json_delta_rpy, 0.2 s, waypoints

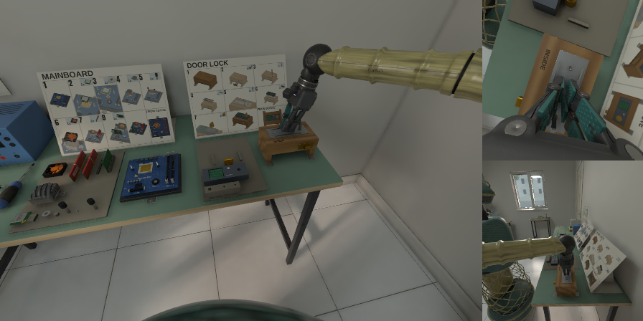R 804 -50 910, -11 24 -96, 91 41 0, 8. Camera 132 12 1342, 73 12 -68, 16 -99 0

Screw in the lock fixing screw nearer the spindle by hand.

{"arm": {"position": {"x": 6.0, "y": 1.5, "z": -0.3}, "rotation": {"roll": -0.6, "pitch": 0.3, "yaw": -24.5}, "grip": 0.00}}
